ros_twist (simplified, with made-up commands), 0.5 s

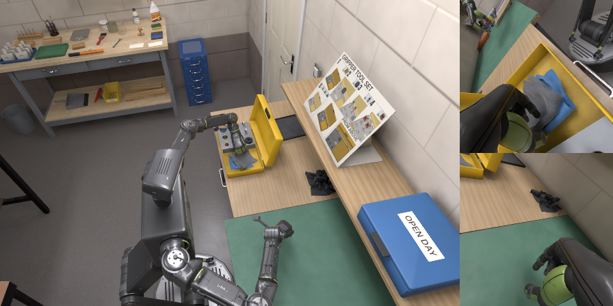R 481 -55 101, -9 11 -99, 81 58 0, 14, tips 15 26 124, 15 67 125, 7 44 74, -10 40 66, -21 39 60. L 419 557 38, 18 6 -98, -2 100 5, 12, tips 15 -28 124, 15 -65 126, 6 -44 74, -10 -40 66, -21 -39 60. Base. Camera 207 -699 1397, 8 68 -73, 98 -18 -6

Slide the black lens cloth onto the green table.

right_twist: {linear: {x: 0.000, y: 0.000, z: 0.000}, angular: {x: 0.00, y: 0.00, z: 0.00}}
right_gripper: {position: 0.014}
right_thumb: {thumb_x: 0.000, thumb_y: 0.000, thumb_z: 0.000}
right_index: {index_x: 0.000, index_y: 0.000, index_z: 0.000}
right_middle: {middle_x: 0.000, middle_y: 0.000, middle_z: 0.000}
right_ring: {ring_x: 0.000, ring_y: 0.000, ring_z: 0.000}
right_little: {little_x: 0.000, little_y: 0.000, little_z: 0.000}
left_twist: {linear: {x: 0.000, y: 0.022, z: 0.041}, angular: {x: 0.00, y: 0.00, z: 0.00}}
left_gripper: {position: 0.012}
left_thumb: {thumb_x: 0.000, thumb_y: 0.000, thumb_z: 0.000}
left_index: {index_x: 0.000, index_y: 0.000, index_z: 0.000}
left_middle: {middle_x: 0.000, middle_y: 0.000, middle_z: 0.000}
left_ring: {ring_x: 0.000, ring_y: 0.000, ring_z: 0.000}
left_little: {little_x: 0.000, little_y: 0.000, little_z: 0.000}
cmd_vel: {linear: {x: 0.000, y: 0.000}, angular: {z: 0.000}}
